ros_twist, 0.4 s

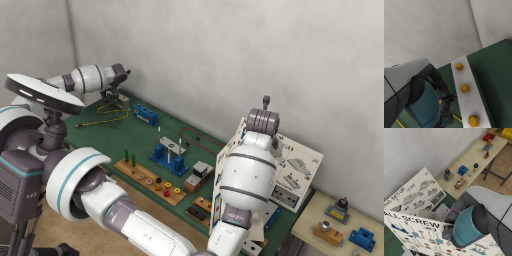R 516 -585 1284, 26 60 -75, 38 -78 -49, 0, tips 21 50 152, 29 66 153, 6 67 154. L 828 452 838, 0 -18 -98, 20 -96 18, 0, tips 22 -45 132, 28 -70 135, 9 -56 79. Base. Camera -432 -896 2150, 66 40 -63, 56 -83 6

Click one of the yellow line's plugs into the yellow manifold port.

right_twist: {linear: {x: 0.000, y: 0.000, z: 0.000}, angular: {x: 0.00, y: 0.00, z: 0.00}}
right_gripper: {position: 0.000}
right_thumb: {thumb_x: 0.000, thumb_y: 0.000, thumb_z: 0.000}
right_index: {index_x: 0.000, index_y: 0.000, index_z: 0.000}
right_middle: {middle_x: 0.000, middle_y: 0.000, middle_z: 0.000}
left_twist: {linear: {x: 0.020, y: -0.003, z: -0.002}, angular: {x: 0.00, y: 0.00, z: 0.00}}
left_gripper: {position: 0.000}
left_thumb: {thumb_x: 0.000, thumb_y: 0.000, thumb_z: 0.000}
left_index: {index_x: 0.000, index_y: 0.000, index_z: 0.000}
left_middle: {middle_x: 0.000, middle_y: 0.000, middle_z: 0.000}
cmd_vel: {linear: {x: 0.000, y: 0.000}, angular: {z: 0.000}}
